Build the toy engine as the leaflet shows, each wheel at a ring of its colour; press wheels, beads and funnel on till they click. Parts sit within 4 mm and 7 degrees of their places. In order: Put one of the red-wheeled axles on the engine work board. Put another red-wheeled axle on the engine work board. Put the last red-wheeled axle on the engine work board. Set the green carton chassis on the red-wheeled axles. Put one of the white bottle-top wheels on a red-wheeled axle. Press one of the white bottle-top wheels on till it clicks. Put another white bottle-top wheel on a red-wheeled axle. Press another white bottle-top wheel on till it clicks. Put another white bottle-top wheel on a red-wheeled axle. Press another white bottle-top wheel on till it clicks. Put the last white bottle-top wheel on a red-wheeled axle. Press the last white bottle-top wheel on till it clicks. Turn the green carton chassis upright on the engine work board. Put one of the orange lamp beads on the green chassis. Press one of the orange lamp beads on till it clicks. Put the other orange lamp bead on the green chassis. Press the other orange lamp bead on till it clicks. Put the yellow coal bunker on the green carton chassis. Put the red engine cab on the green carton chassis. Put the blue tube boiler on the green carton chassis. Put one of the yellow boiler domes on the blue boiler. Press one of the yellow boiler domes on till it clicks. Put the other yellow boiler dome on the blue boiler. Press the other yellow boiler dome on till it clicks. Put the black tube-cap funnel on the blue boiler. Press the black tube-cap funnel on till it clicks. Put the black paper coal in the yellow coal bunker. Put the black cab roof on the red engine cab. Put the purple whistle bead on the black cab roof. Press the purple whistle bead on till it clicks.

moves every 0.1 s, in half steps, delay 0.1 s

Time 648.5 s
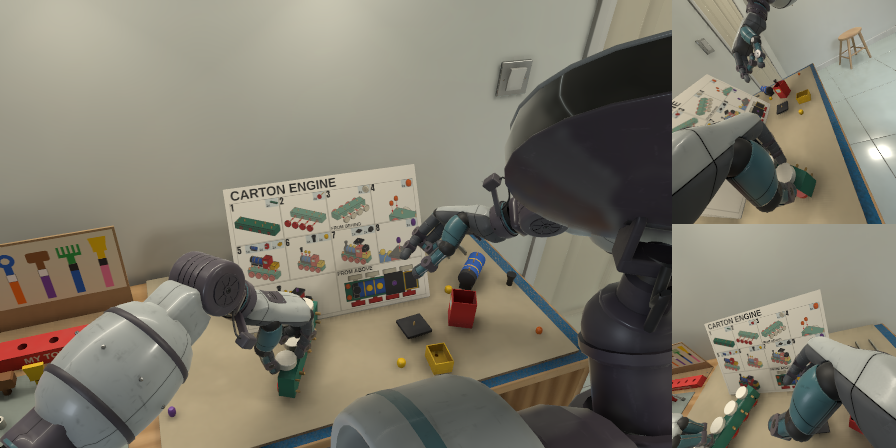C535 R539657446430566473483521596034t522520654i521595655m509555592e694622413 L480686409499600501423500436017t522468653i523415655m509446584e403650298

Lm500500497
L500498500m500499498
hold
Lm500498498
hold
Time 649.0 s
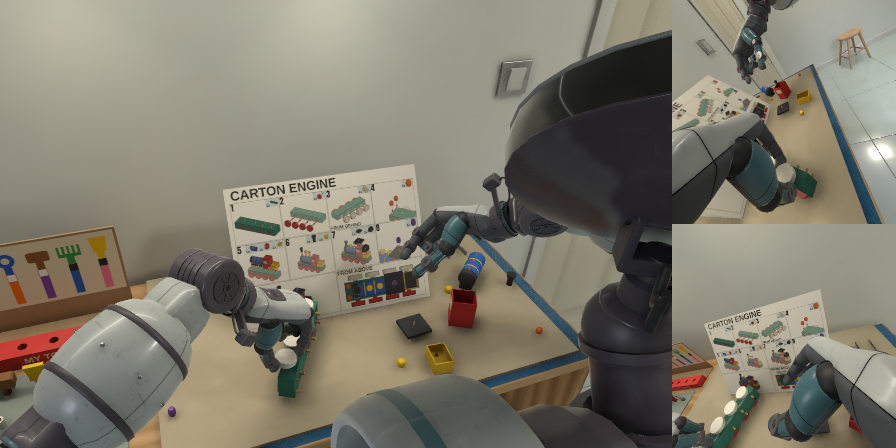C535 R539657446430566473483521596034t522520654i521595655m509555592e694622413 L479684409499600501423500436017t522468653i523415655m509446580e403649299

L500498500
L500496500
L500494500
hold
L500498500
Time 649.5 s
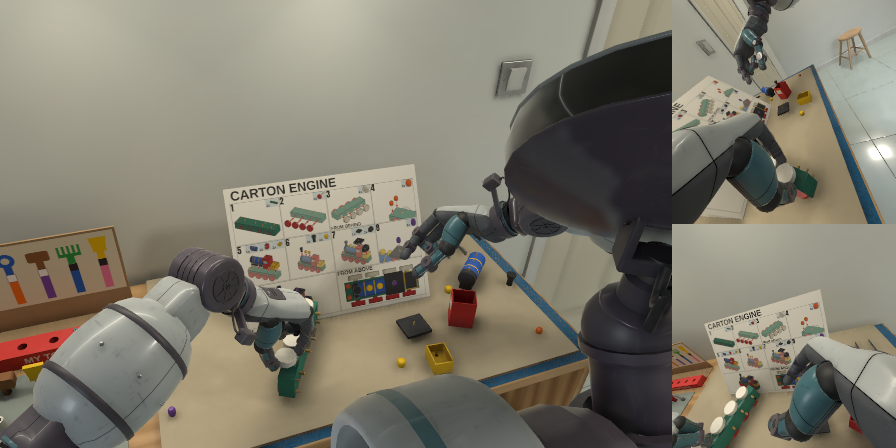C535 R539657446430566473483521596034t522520654i521595655m509555592e694622413 L479684409499600501423500436018t522468653i523415655m509444579e403649299

hold
hold
L500494500
L500490500
L500490500
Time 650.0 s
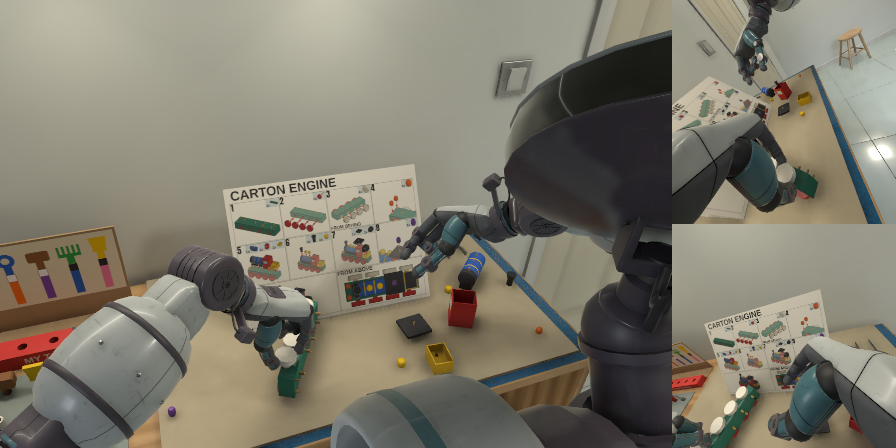C535 R539657446430566473483521596034t522520654i521595655m509555592e694622413 L479683409499600501423500436018t522468653i523415655m509444579e403649299

hold
L500498500
hold
hold
L499502498503500498500
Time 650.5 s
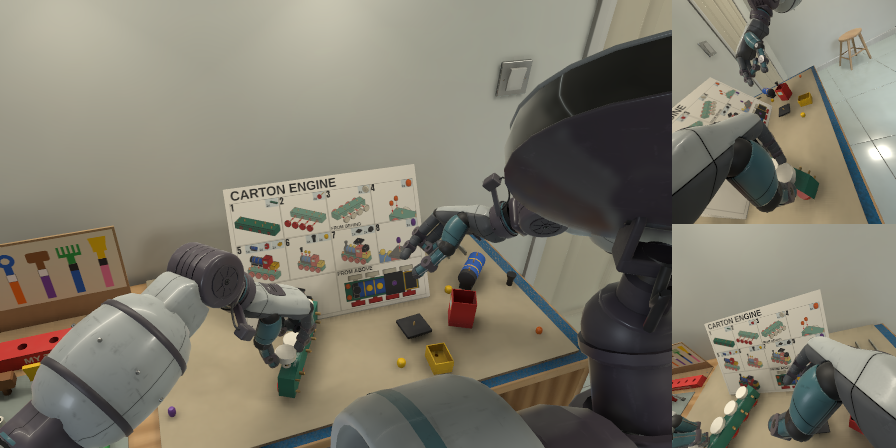C535 R539657446430566473483521596034t522520654i521595655m509555592e694622413 L479682409499600501423500436018t522468653i523415655m509444579e403649299

L499504498508500493500
L499506498
L499506498
L498506501
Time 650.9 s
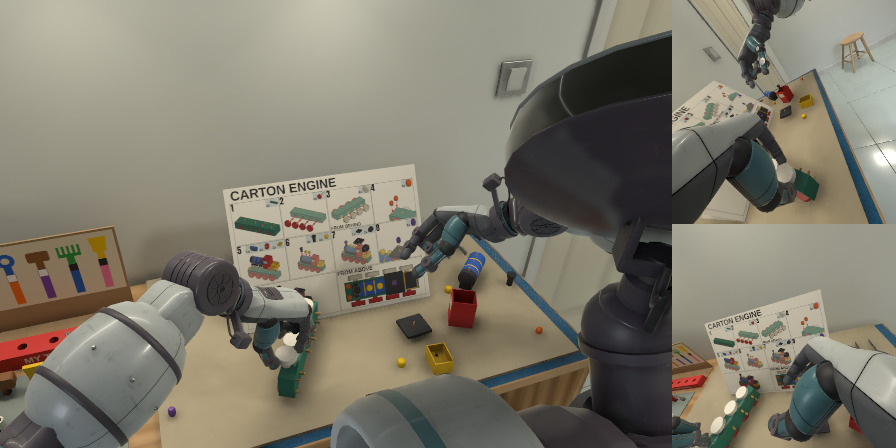C535 R539657446430566473483521596034t522520654i521595655m509555592e694622413 L479683409502600505423505436018t522468653i523415655m509444579e402648296

L498508501
L500510500
L500510500
L500510500
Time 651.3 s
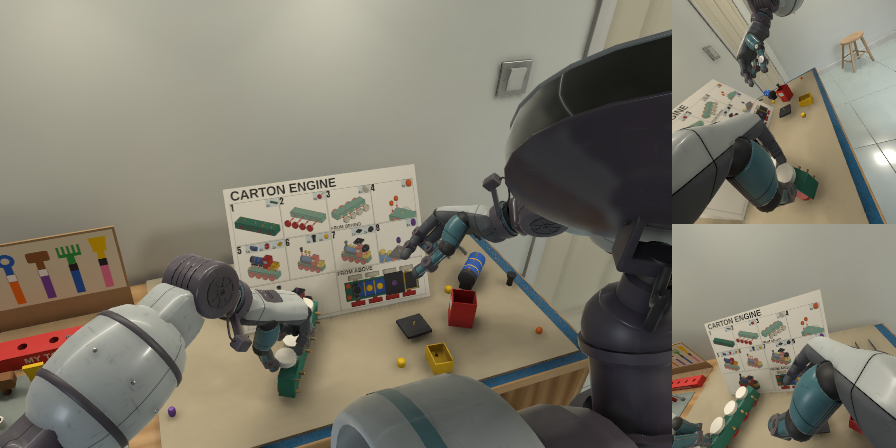C535 R539657446430566473483521596034t522520654i521595655m509555592e694622413 L479684409502600504423504436018t522468653i523415655m509444579e402649296

L500508500
L500506500
hold
hold
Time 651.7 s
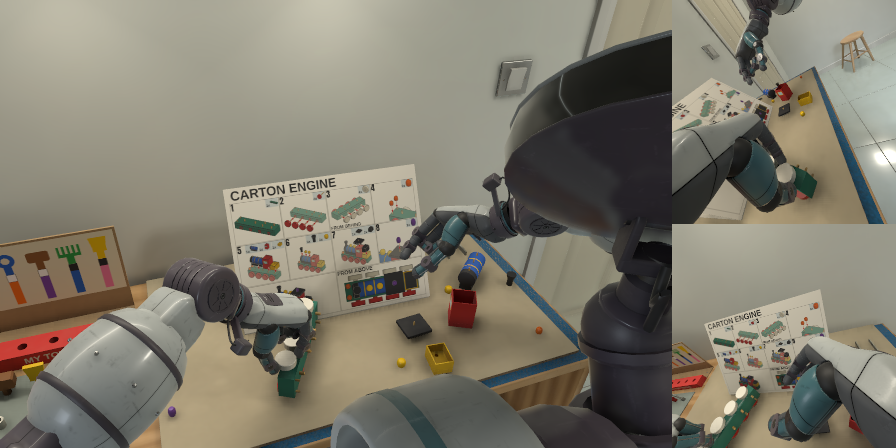C535 R539657446430566473483521596034t522520654i521595655m509555592e694622413 L479686409502600504423505436018t522468653i523415655m509444579e403649295

hold
Lt500496499i500503499
Lt501500500i500501500
Lt500501500i500499500
Lt500501500
Lt500501500i500499500
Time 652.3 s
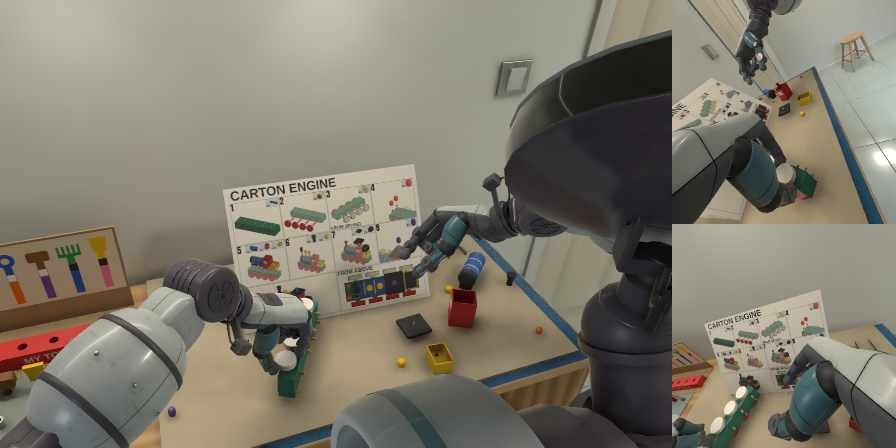C535 R539657446430566473483521596034t522520654i521595655m509555592e694622413 L479686409502600504423505436021t522470653i522413655m509444579e403649295

Lt500501500i500499500
Lt500503500i500497500
Lt500502500i500498500
Lt500503500m500501504
Lm500500507
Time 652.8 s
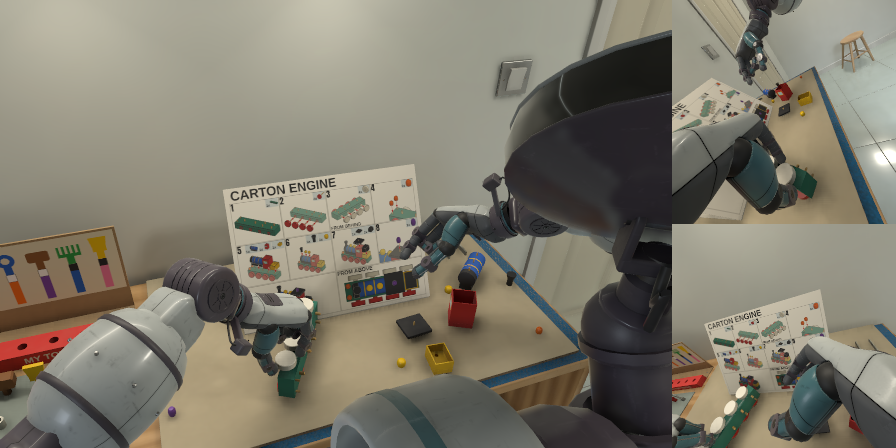C535 R539657446430566473483521596034t522520654i521595655m509555592e694622413 L479686409502600504423505436024t522472653i522411655m509444579e403649295

L500498500t500501500m500500507
L500492500m500500508
L500482500m500500507
L499474503m499501506
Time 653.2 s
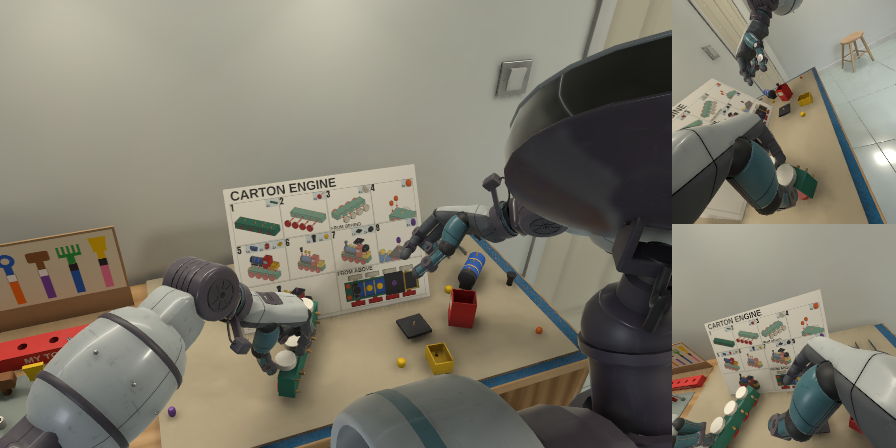C535 R539657446430566473483521596034t522520654i521595655m509555592e694622413 L479684409502600504423505436025t522473653i522411655m509445589e403649295

L499476503
hold
L500496500m500500501
hold
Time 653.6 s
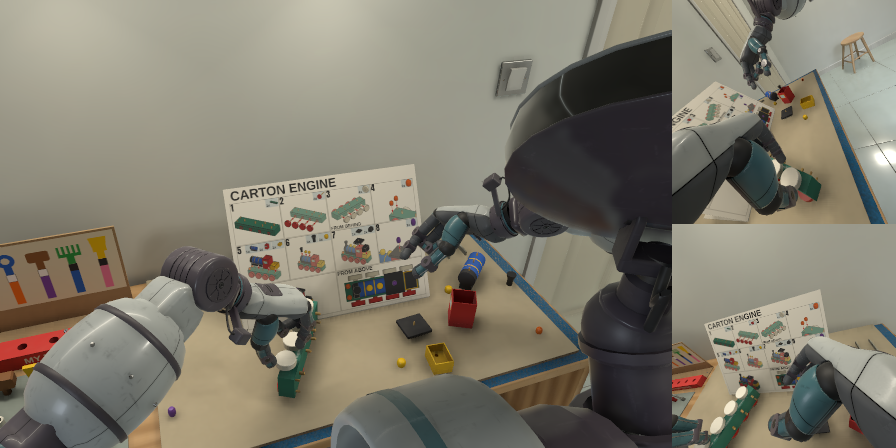C535 R539657446430566473483521596034t522520654i521595655m509555592e694622413 L479681410502600504423504436024t522473653i522411655m508446593e402648296

hold
Lt499498501i502502501m500501501
Lm500499503
Lt499498501
Lt500496500i502502500m500499503
Lt500495500m500499503
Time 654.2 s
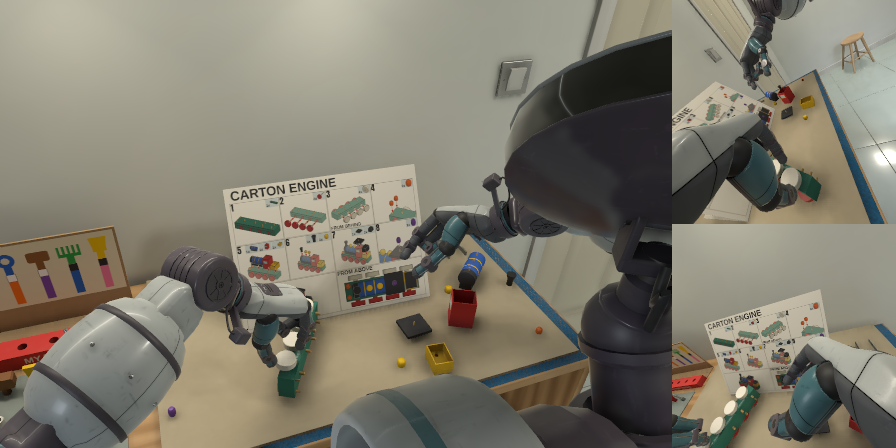C535 R539657446430566473483521596034t522520654i521595655m509555592e694622413 L479681410502600504423505436022t521471654i524413656m508445596e402648296

Lt500495500i501502500
Lt500495500i501502500m500499503
Lt501495500m500499503
Lt501495499i501502500
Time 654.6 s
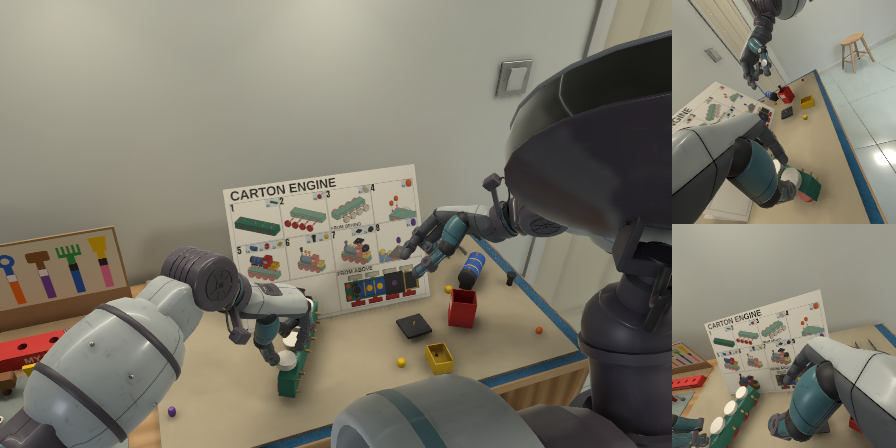C535 R539657446430566473483521596034t522520654i521595655m509555592e694622413 L479681410502600504423505436015t521465654i526415656m508444599e402648296

Lt501495499i501502500m500499502
Lt501495499i501502500m500500502
Li501502500
Lt501493500i503508500m500501505
